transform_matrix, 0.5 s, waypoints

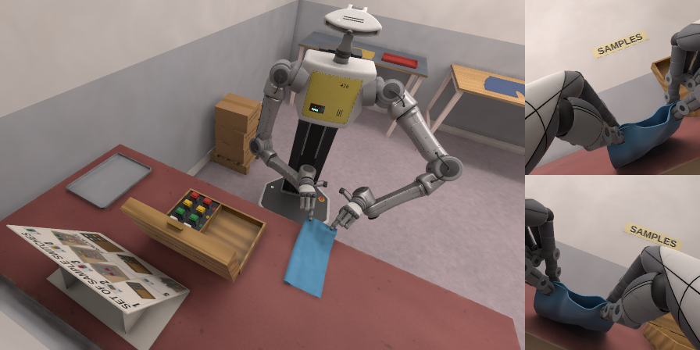R 580 22 68, 84 18 -52, 54 -11 83, 0, tips 17 43 135, 18 57 136, 7 47 72, -11 45 64. L 599 115 68, 70 -49 -52, -54 11 -84, 0, tips 17 -44 136, 18 -57 136, 7 -47 74, -11 -43 66. Base. Camera 1169 -109 847, -69 -10 -71, -23 97 10
right matrix: -0.094 0.541 0.836 0.580 0.978 -0.108 0.180 0.022 0.188 0.834 -0.518 0.068; gripper: 0.000; thumb: 0.017 0.043 0.135; index: 0.018 0.057 0.136; middle: 0.007 0.047 0.072; ring: -0.011 0.045 0.064
left matrix: -0.466 -0.539 0.702 0.599 -0.865 0.109 -0.491 0.115 0.188 -0.835 -0.517 0.068; gripper: 0.000; thumb: 0.017 -0.044 0.136; index: 0.018 -0.057 0.136; middle: 0.007 -0.047 0.074; ring: -0.011 -0.043 0.066
base: 0.000 0.000 0.000

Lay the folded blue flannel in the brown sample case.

right matrix: -0.046 0.683 0.729 0.619 0.969 -0.146 0.198 0.005 0.241 0.715 -0.656 0.177; thumb: 0.024 0.089 0.108; index: 0.028 0.013 0.107; middle: 0.007 0.048 0.068; ring: -0.011 0.046 0.060
left matrix: -0.428 -0.684 0.591 0.636 -0.871 0.140 -0.470 0.099 0.239 -0.716 -0.656 0.176; thumb: 0.024 -0.091 0.108; index: 0.027 -0.012 0.107; middle: 0.007 -0.047 0.068; ring: -0.011 -0.045 0.061
base: 0.000 0.000 -0.001
